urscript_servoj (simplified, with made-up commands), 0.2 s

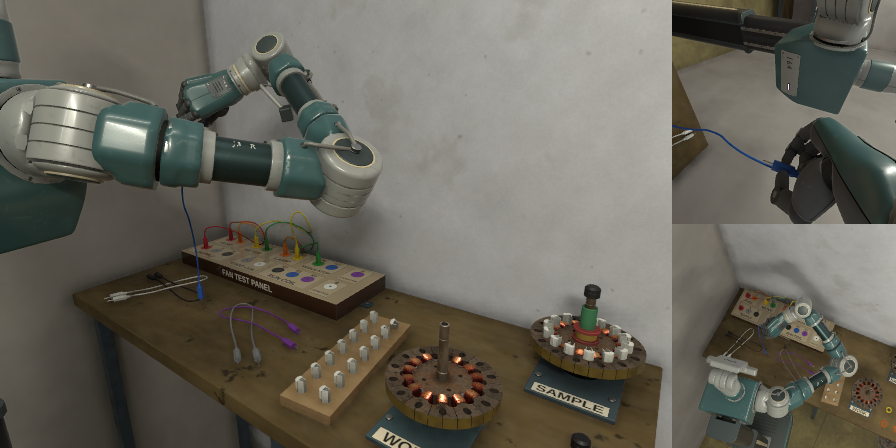R joints 69 45 -42 113 140 -87 -119, 367 -18 397, 13 83 -53, -99 11 -8, 2, tips 18 34 106, 18 57 108, 7 45 63, -10 43 56, -22 42 51. Torso joints 759. Base. Camera -244 -690 439, 84 47 -28, 48 -88 -3
servoj([1.2099, 0.7902, -0.7282, 1.9707, 2.4447, -1.5253, -2.0775])
rq_move(250)
set_thumb([0.018, 0.034, 0.106])
set_index([0.018, 0.057, 0.108])
set_middle([0.007, 0.045, 0.063])
set_ring([-0.010, 0.043, 0.056])
set_little([-0.022, 0.042, 0.051])
set_torso([0.759])
set_base([0.000, 0.000, 0.0000])

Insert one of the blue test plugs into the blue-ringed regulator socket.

servoj([1.1426, 0.8153, -0.7404, 1.9675, 2.4275, -1.5220, -2.1327])
rq_move(254)
set_thumb([0.018, 0.039, 0.104])
set_index([0.020, 0.052, 0.105])
set_base([0.000, 0.000, -0.0003])
